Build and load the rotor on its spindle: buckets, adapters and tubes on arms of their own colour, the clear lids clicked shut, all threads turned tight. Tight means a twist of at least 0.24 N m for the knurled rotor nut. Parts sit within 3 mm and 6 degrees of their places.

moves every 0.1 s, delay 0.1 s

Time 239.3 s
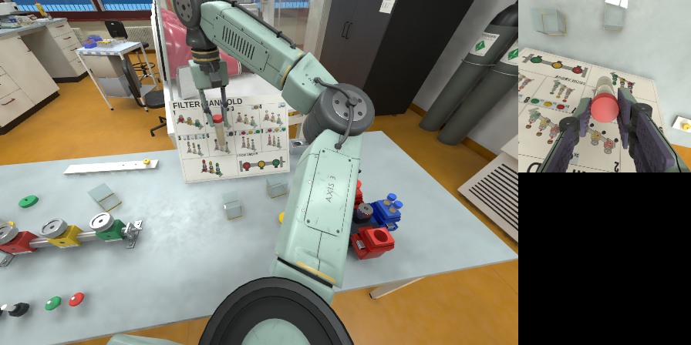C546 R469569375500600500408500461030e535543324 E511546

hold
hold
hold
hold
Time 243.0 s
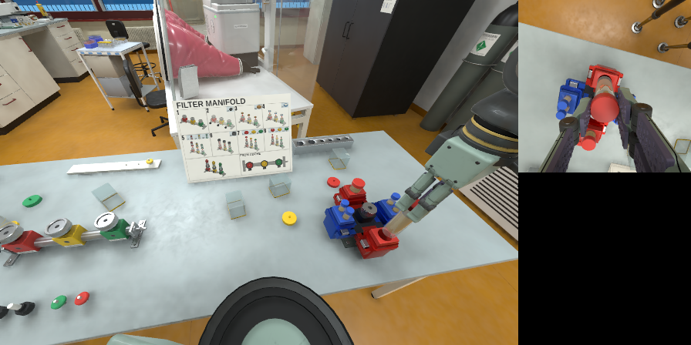C546 R578574301500600500408500461030e582542215 E511546

hold
hold
R501500500
R502500500
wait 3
R499505501
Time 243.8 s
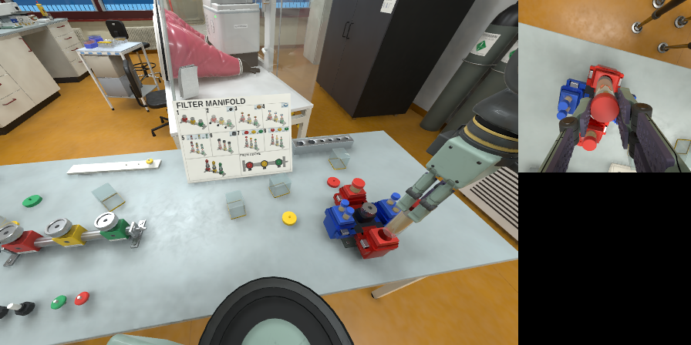C546 R578574301500600500408500461030e582543215 E511546

R498510501
R498512501
R499512500
R500514500
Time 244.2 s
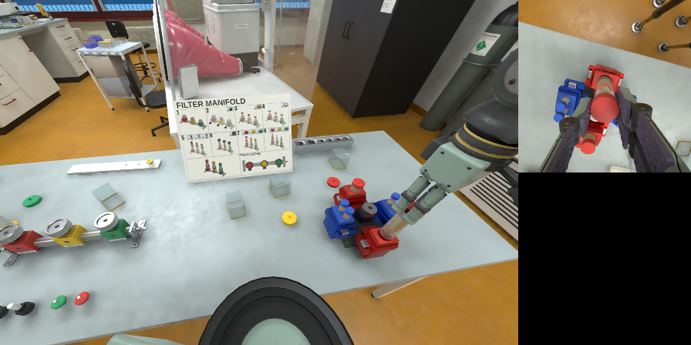C546 R578577301500600500408500461030e583544215 E511546

R500519500
R500525500e502510495
R500528500e502511495
R500530500e503514495
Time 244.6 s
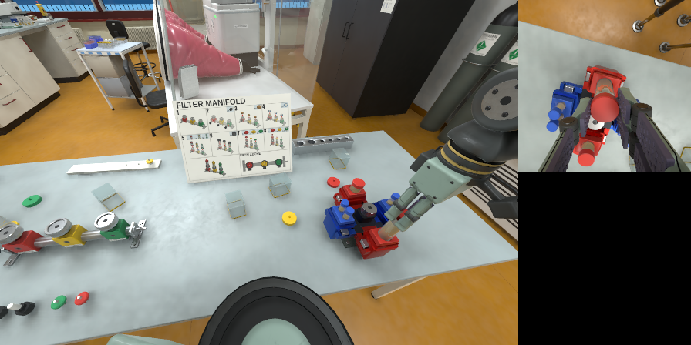C546 R578585301500600500408500461030e584548214 E511546

R500529500e503514495
R500522500
R500514499
R500507500
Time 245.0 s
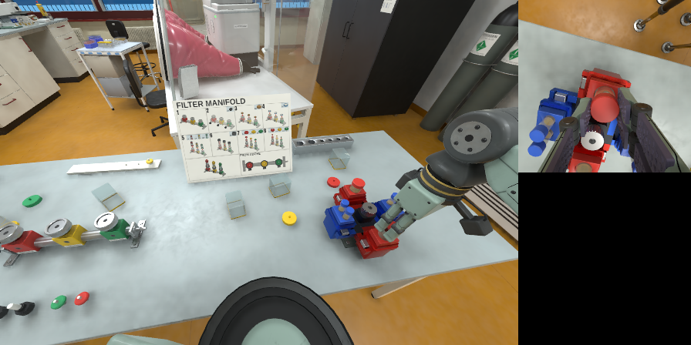C546 R578597301500600500408500461030e585553212 E511546

R500502500
hold
hold
R500502500500499500516
hold
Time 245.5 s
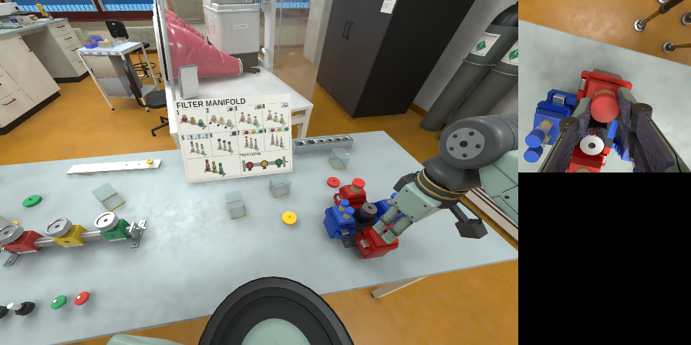C546 R578598301500600500408500461030e585554212 E511546

R500501500500500500500
hold
hold
hold
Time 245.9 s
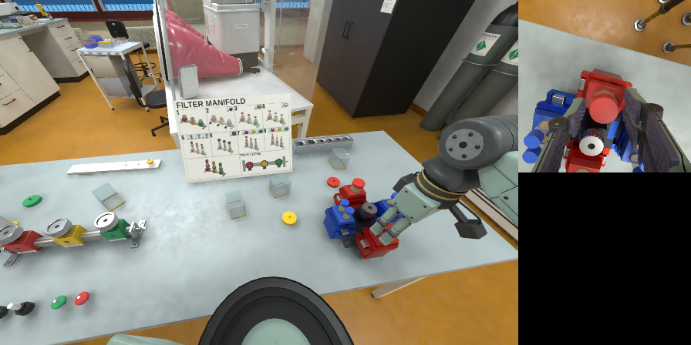C546 R578599301500600500408500460047e585555212 E511546

R500493500500500500534
R500481500
R496469504e498484507
R488462512e498475516
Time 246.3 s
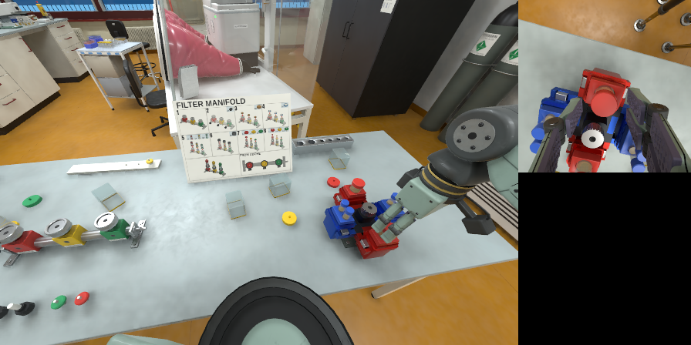C546 R578593301500600500408500460058e585553213 E511546

R478468523e500473526
R469484532e503478535
R463499538e504482541
R462508539500501501500e509496547
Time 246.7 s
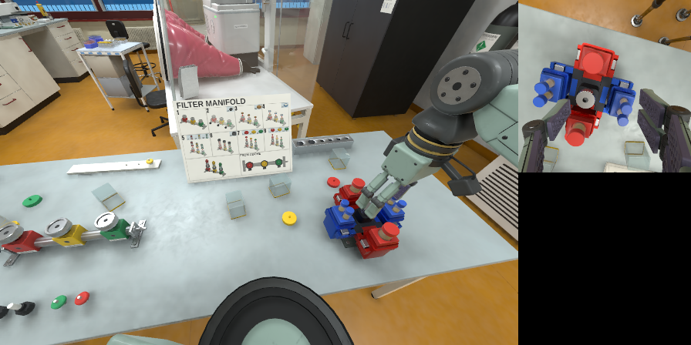C546 R567583312500600500408500460081e585543223 E511546

R462512539e511506552
R462514539
R462514538
R462514539e499503553
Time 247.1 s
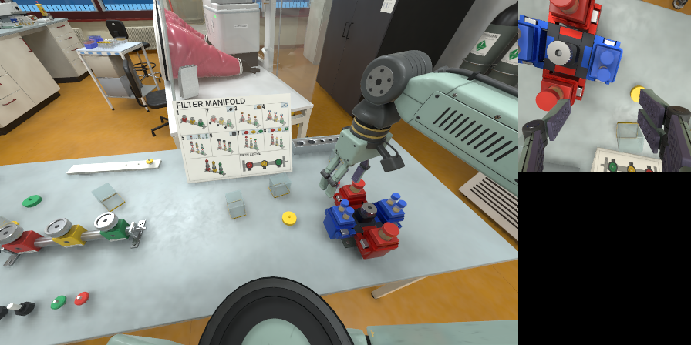C546 R551588328500600499408500461081e588542244 E511546

R462514539e498510556
R462514539501501500500
R463515538
R464517537
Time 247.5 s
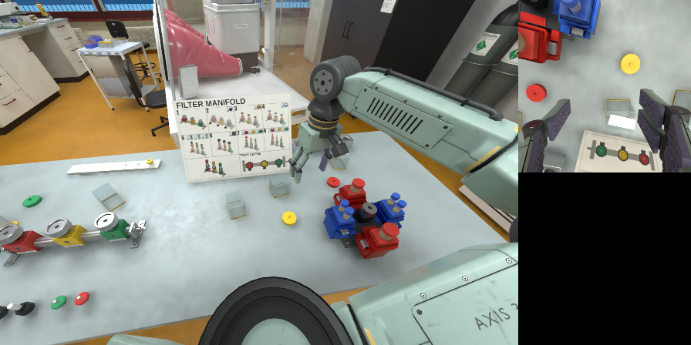C546 R535594344500600499407500462081e586544267 E511546

R467524534
R472533529e487510536
R480537520e491512526
R490533511e498514514
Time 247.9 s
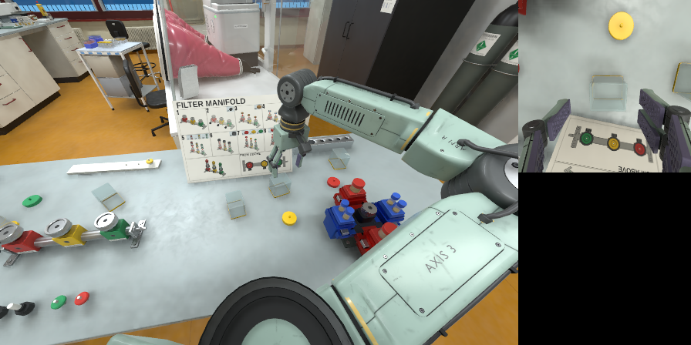C546 R523603356500600500407500462081e580546286 E511546

R497523504e501510505
hold
hold
hold
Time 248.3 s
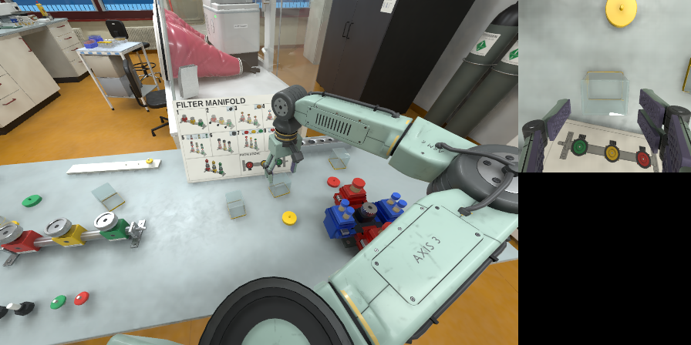C546 R520612359500600500407500462081e579549290 E511546

hold
R500509500
R500517499500501500500
R500522499
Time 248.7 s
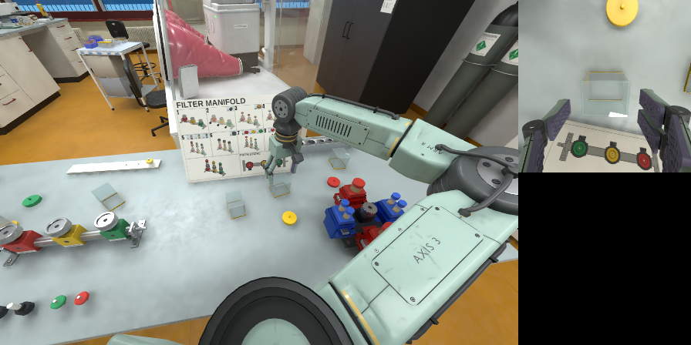C546 R520615359500600500407500462081e579550290 E511546

R500521500
R500518500
R500513500
R500507500
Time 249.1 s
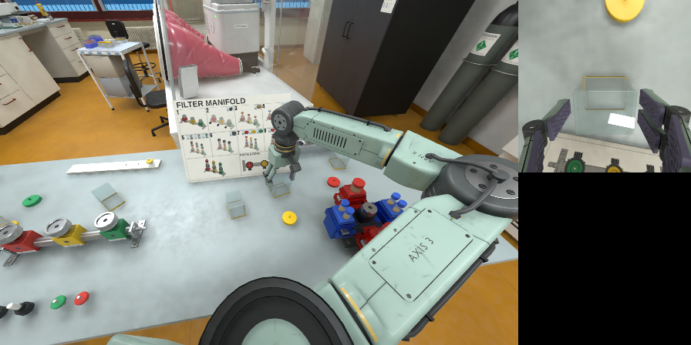C546 R520623359500600500407500463081e580555291 E511546

hold
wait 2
R500500500500500500460
R500500500500500500460
R500500500500500500460
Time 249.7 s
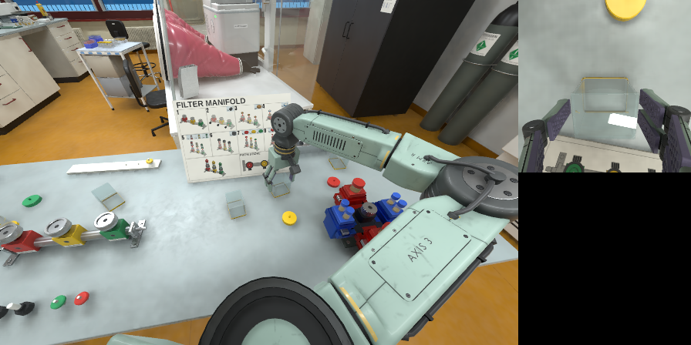C546 R520624359500600500407500463081e580556292 E511546

R500500500499500500460
R500500500499500500460
R500500500500500500490
R500500500500500500490
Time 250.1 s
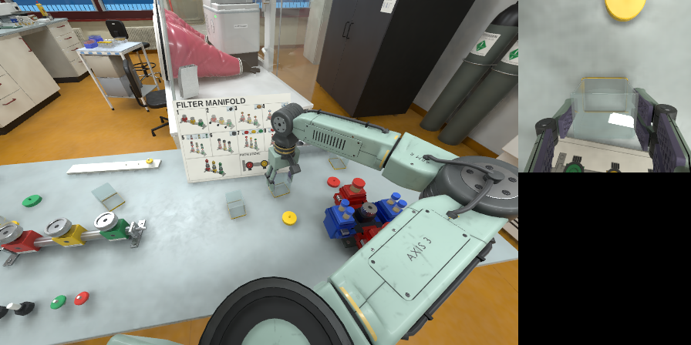C546 R520624359500600500407500463065e580556292 E511546

R500500500500500500490
R500494500500499500500e500494498
R500485500e499490497
R502471499500495500500e499487495
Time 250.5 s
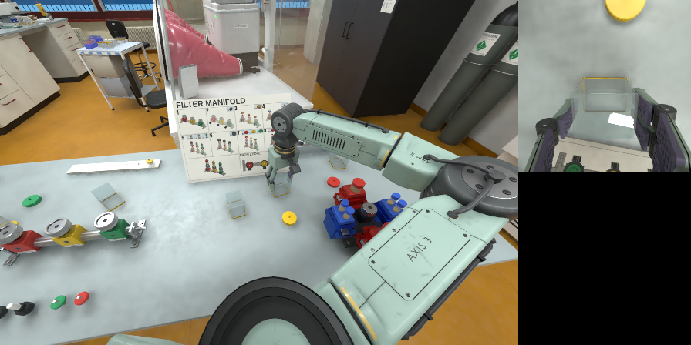C546 R520623359500600500407500462064e580555292 E511546

R503458496500488500500e499484492
R506451492500482500500e501484488
R510448488500477500500e503485484
R516450482500474500500e506488479
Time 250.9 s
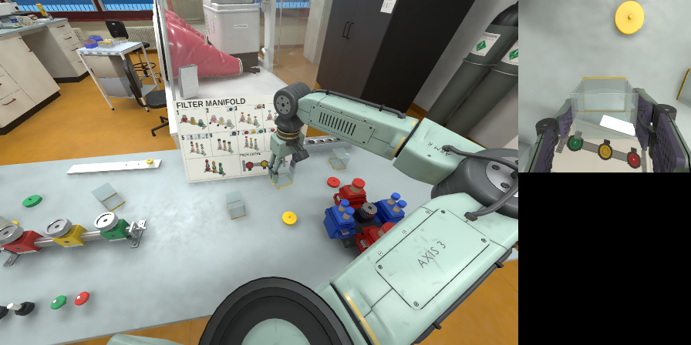C546 R521607357500600501414500449064e580549288 E511546

R521455476499472500500e509493474
R526461470499470500500e512499470
R530469466499470500500e514505467
R532474463500470499500e514507463
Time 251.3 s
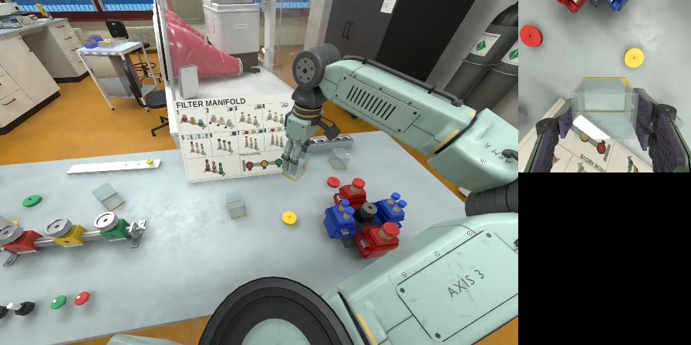C546 R528590349499600501437500422064e584546277 E511546

R534477461500469499500e511499455
R534478460499471500500e506491450
R534478460499473500500e503490449
R533487461499476500500e500493449
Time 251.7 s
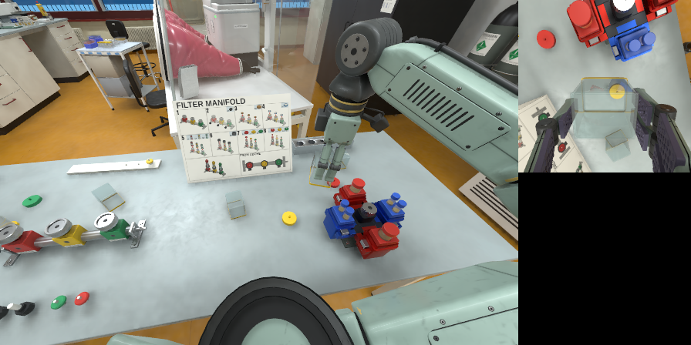C546 R544577332499600501482501402064e589546258 E511546

R532500462499479499500e498497447
R524514471499485499500e498502458
R513524486499492500500e501508476
R505529496499497500500e503511490
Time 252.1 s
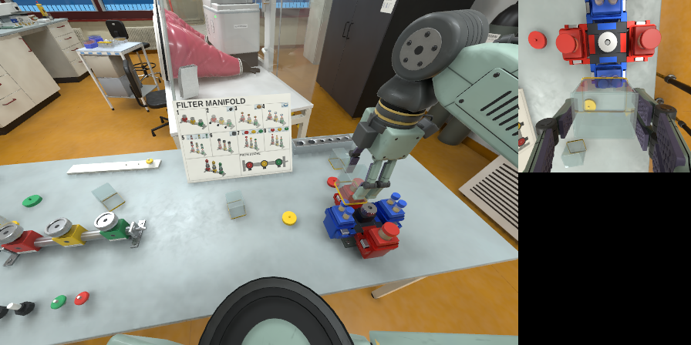C546 R556576317500600501512501401064e589545238 E511546

R501527500
R499519500
hold
R500502500
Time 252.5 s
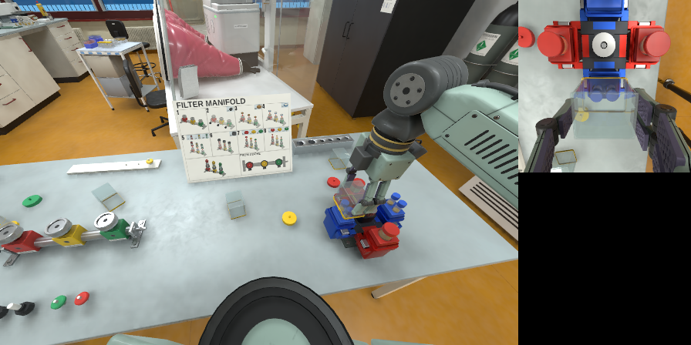C546 R557587316500600500515500401064e590550235 E511546

hold
hold
hold
R500507500
R500514500
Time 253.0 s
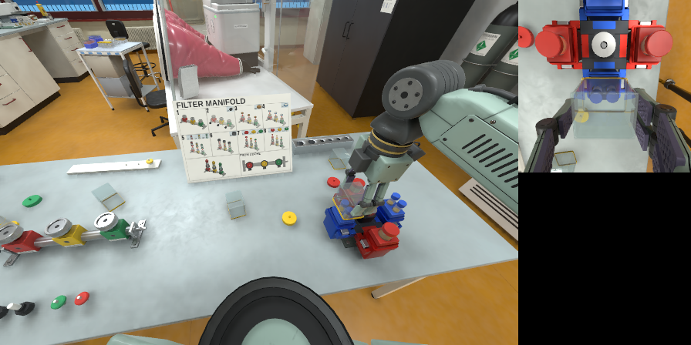C546 R557588316500600500515500401064e590550235 E511546

R500516500
R500512500
R500510500e501503497
R500510500e500501497
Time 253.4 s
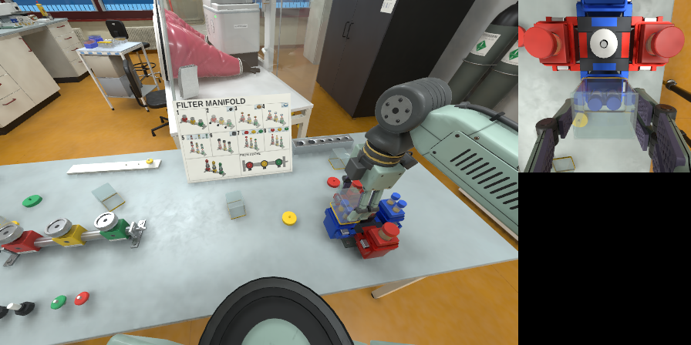C546 R557594316500600500515500401064e591554235 E511546

R500509500
R500509500
R500509500
R500508500
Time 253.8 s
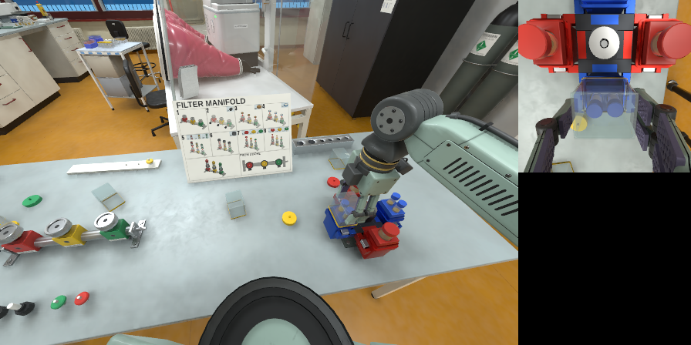C546 R557598316500600500515500401064e592555234 E511546

R500505500
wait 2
R500505500
R500508500
R500511500500499500500
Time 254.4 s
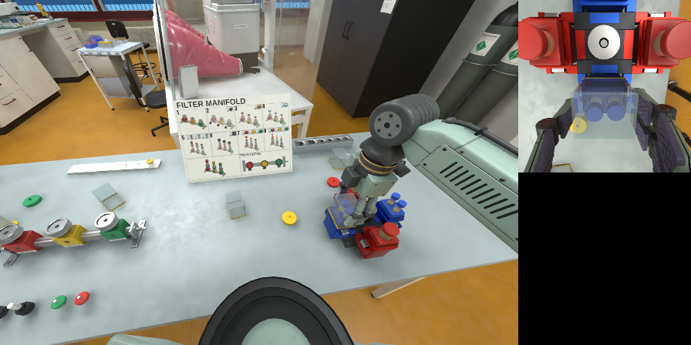C546 R557599316500600500515500401064e592556234 E511546

R500514500
R500514500
R500513500
R500508500
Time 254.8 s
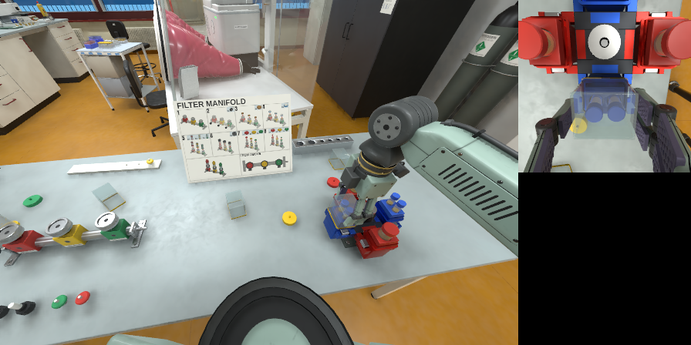C546 R558600316500600501515501401065e592557235 E511546

R500503500
R500498500
R500494500e499494499
hold
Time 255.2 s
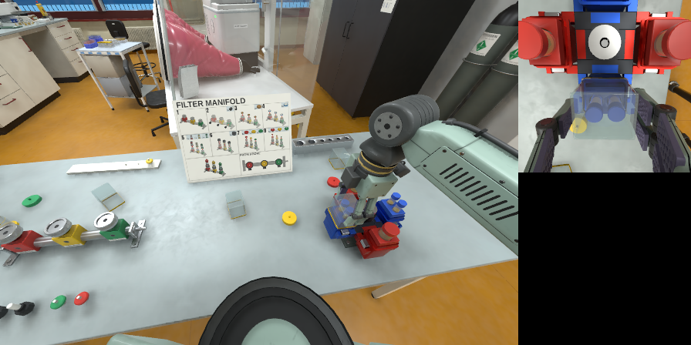C546 R557599316500600500515500401064e592557234 E511546

R500496499
R500498500
hold
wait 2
R500502500
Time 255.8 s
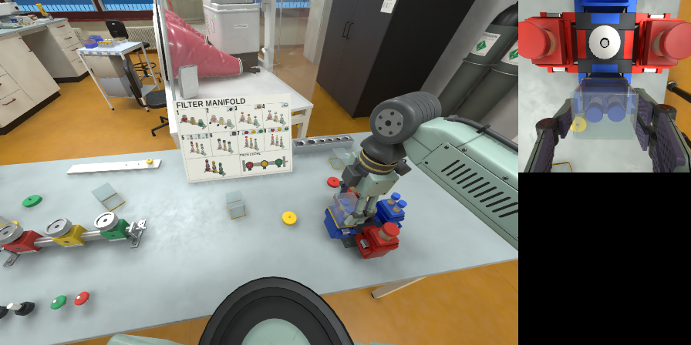C546 R557598316500600500515500401064e592555234 E511546

R500505500
R500504500
hold
hold
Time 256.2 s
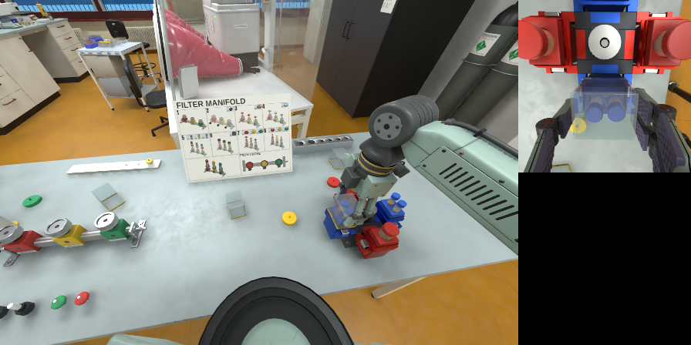C546 R557599316500600500515500401064e592556234 E511546

R500501500500500500515
hold
hold
hold
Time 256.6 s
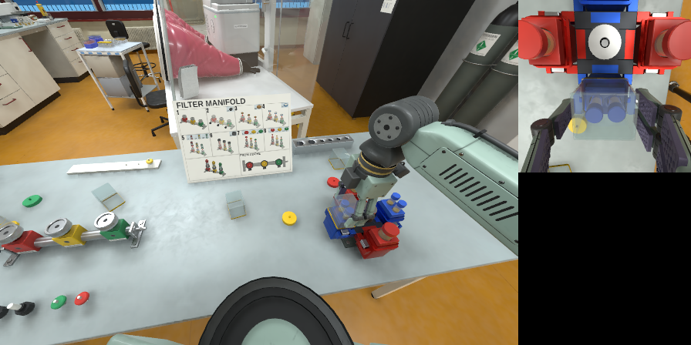C546 R557600316500600500515501401074e592556234 E511546

hold
hold
R500493500
R500480500
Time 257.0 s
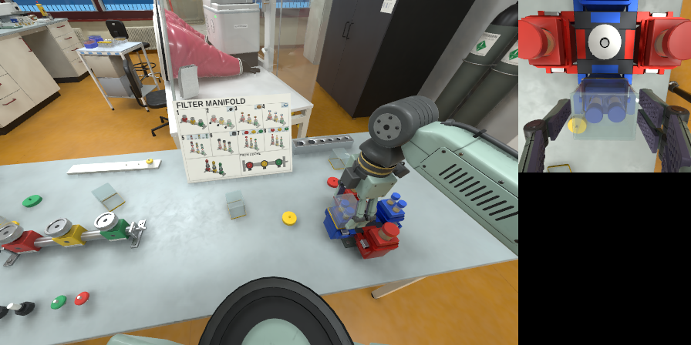C546 R557600316500600500515500401079e592556234 E511546

R502467504e496482506
R505459513e495477514
R509466527e496479526
R514483541e498488537
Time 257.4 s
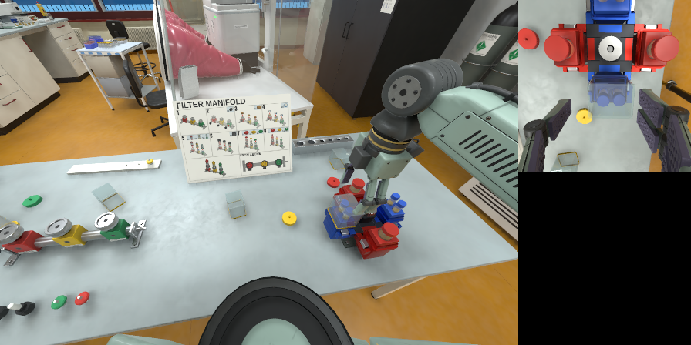C546 R559585320500600501515501401079e591550237 E511546

R518500550e500497543
R519510553e499501545
R519515552e498505543
R519516552e496507543
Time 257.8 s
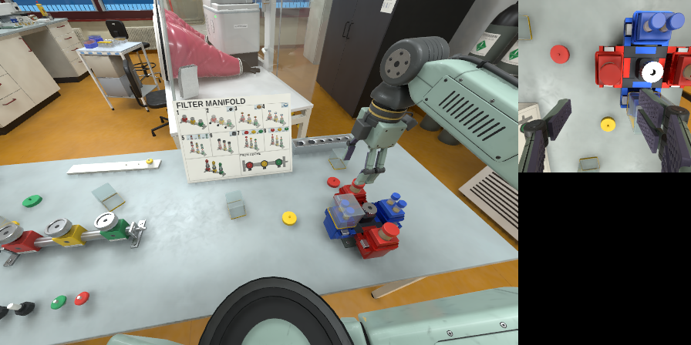C546 R566585340499600499515500401079e590547254 E511546

R519517553e494508545
R518517551e492508544
R518517551501501499500e489509545
R518517551e486510545
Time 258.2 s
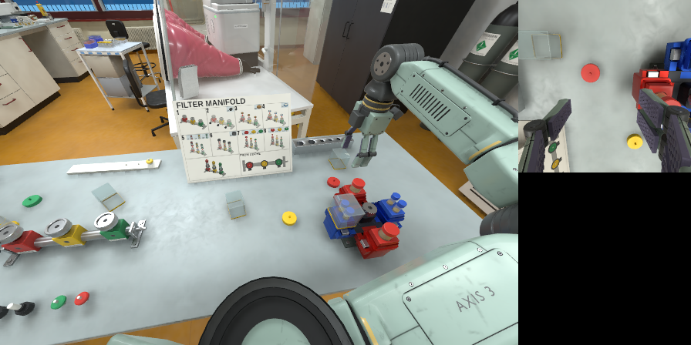C546 R574592362499600499515499401079e587550273 E511546

R518518552501500499500e482510547
R519519552e478511548
R518523549e476514546
R516530545e474517544
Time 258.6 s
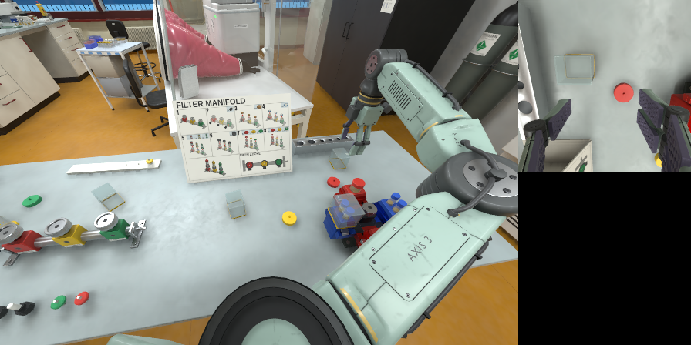C546 R581598384499600499515499401079e579555293 E511546

R512533533
R507532520
R503522508
R502512502
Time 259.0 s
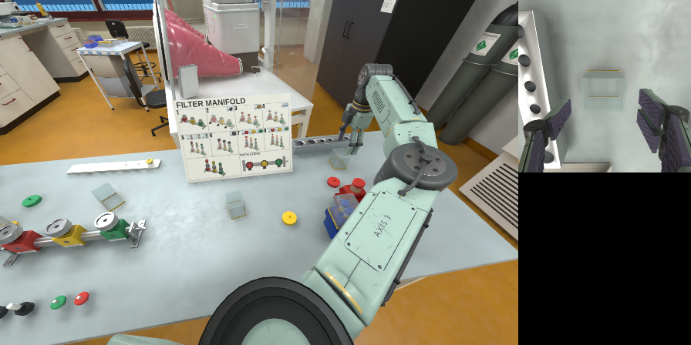C546 R585611395499600499515500401079e570562307 E511546

R501503501
hold
hold
hold
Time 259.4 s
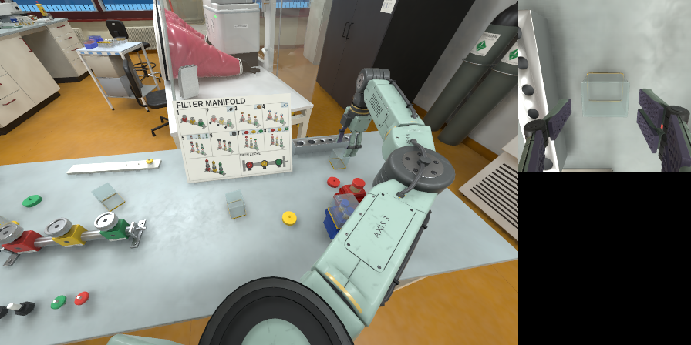C546 R585612396500600500515500401079e570563307 E511546

R500508499
R499516499
R499521499
R500520500
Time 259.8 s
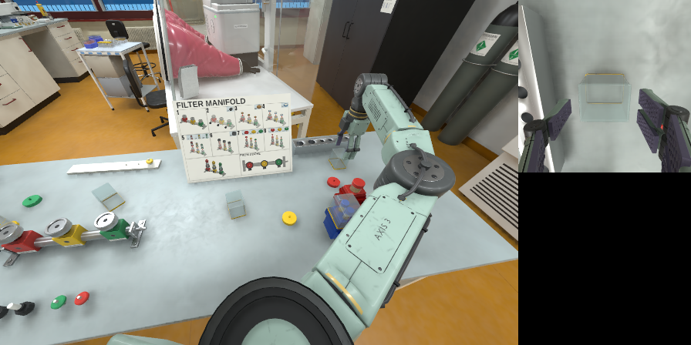C546 R585617396500600500515500401079e571565307 E511546

R500517500
R500514500
hold
R500502500
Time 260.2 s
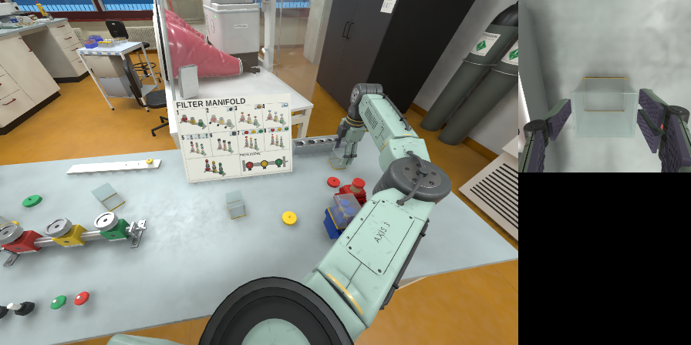C546 R585623396500600500515500401079e573569306 E511546

R500500500
hold
R500500500500500500460
R500500500500500500460
R500500500500500500460
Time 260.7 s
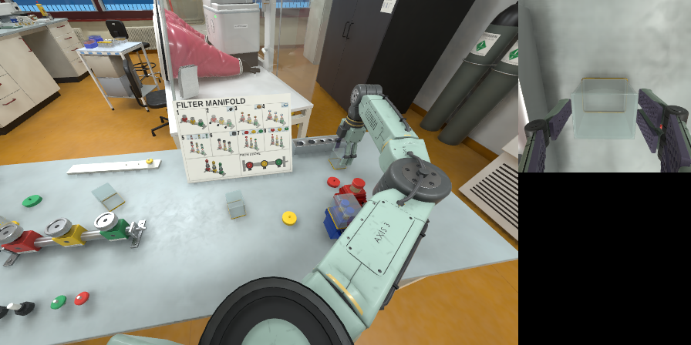C546 R585624396500600500515500401075e573569306 E511546

R500500500500500500460
R500500500500500500460
R500500500500500500490
R500500500500500500490
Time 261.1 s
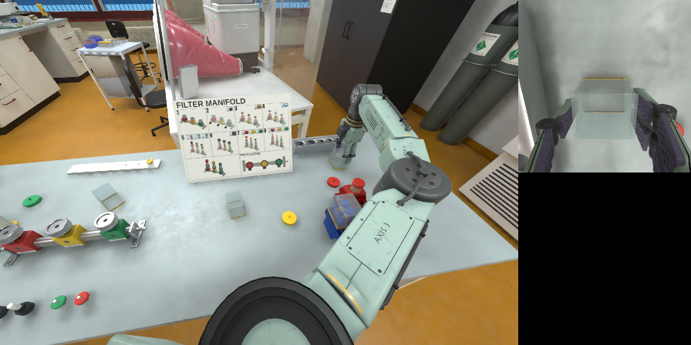C546 R585624396500600500515500401064e573569306 E511546

R500500500500500500490
R500498500
R500490500500501500500e498491502
R500480500500502500500
R500465498500506500500
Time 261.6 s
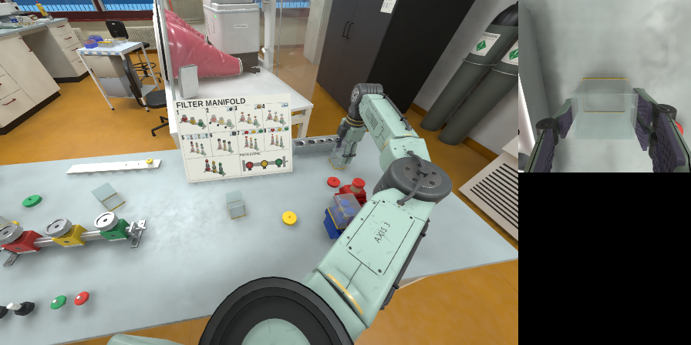C546 R585623395500600500515500401064e572568306 E511546

R500456494500510500500
R499449489500513500500
R499450484499515500500e501472489
R498452476499517500500e507472481
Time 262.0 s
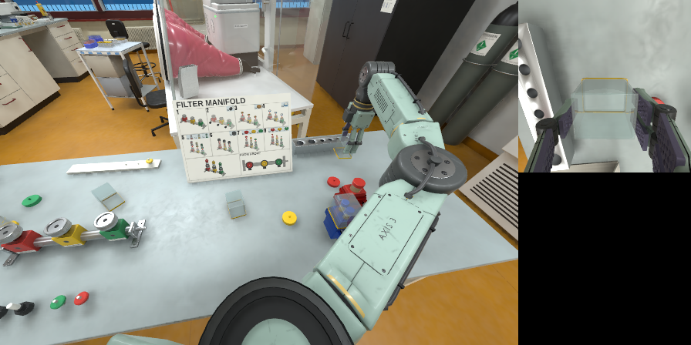C546 R585607394500600501504501400064e572560305 E511546

R498458468499519500500e513476472
R497466460500521501500e519480462
R496473454500522501500e521484456
R496480451499522501500e519486453
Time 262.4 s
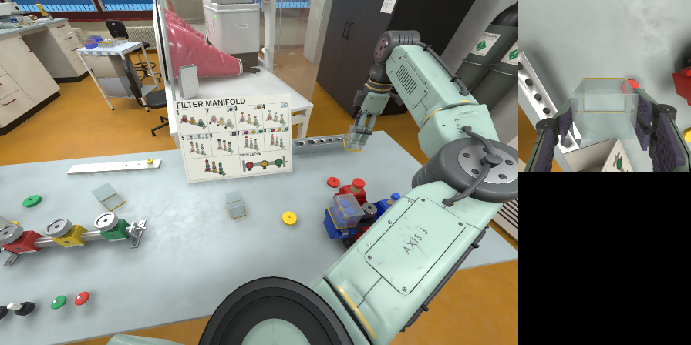C546 R584589383501600500478501402064e577549293 E511546

R496484449499522501500e516486452
R496485447499523501500e513486450
R495485446499524501500e509486450
R495485448499524501500e505487451
